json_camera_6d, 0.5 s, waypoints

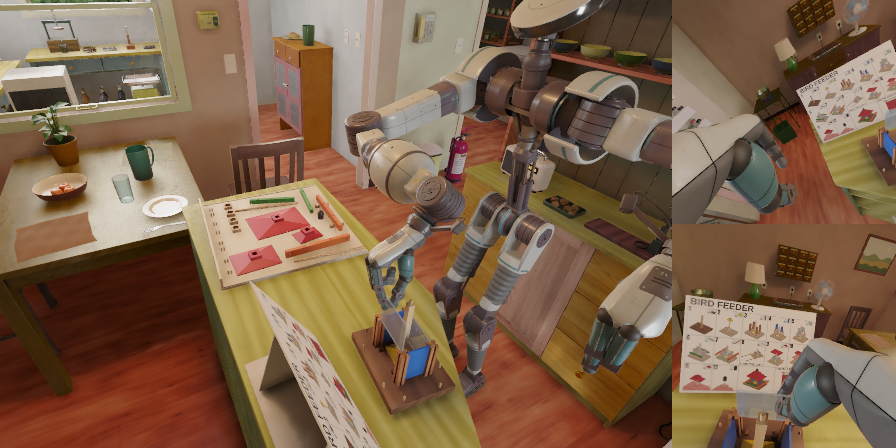R 117 171 856, 0 97 24, -99 3 -13, 0, tips 22 48 153, 25 66 155, 8 51 80. L 395 194 574, -3 83 56, 77 -34 54, 15, tips 21 -33 153, 23 -83 155, 8 -54 93. Base. Camera 822, 2 -83 -56
{"right": {"position": [0.117, 0.171, 0.856], "rotation": [0.132, 0.233, -0.963, -0.991, 0.033, -0.128], "gripper": 0.000, "thumb": [0.022, 0.048, 0.153], "index": [0.025, 0.066, 0.155], "middle": [0.008, 0.051, 0.080]}, "left": {"position": [0.395, 0.194, 0.574], "rotation": [-0.634, -0.451, 0.629, 0.773, -0.340, 0.536], "gripper": 0.015, "thumb": [0.021, -0.033, 0.153], "index": [0.023, -0.083, 0.155], "middle": [0.008, -0.054, 0.093]}, "base": [0.000, 0.000, 0.000]}

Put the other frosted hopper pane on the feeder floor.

{"right": {"position": [0.116, 0.181, 0.864], "rotation": [0.132, 0.232, -0.964, -0.991, 0.032, -0.128], "gripper": 0.001, "thumb": [0.024, 0.060, 0.149], "index": [0.027, 0.055, 0.151], "middle": [0.008, 0.050, 0.080]}, "left": {"position": [0.394, 0.194, 0.574], "rotation": [-0.634, -0.451, 0.629, 0.773, -0.340, 0.535], "gripper": 0.015, "thumb": [0.021, -0.033, 0.153], "index": [0.023, -0.082, 0.155], "middle": [0.008, -0.054, 0.093]}, "base": [0.000, 0.000, 0.000]}
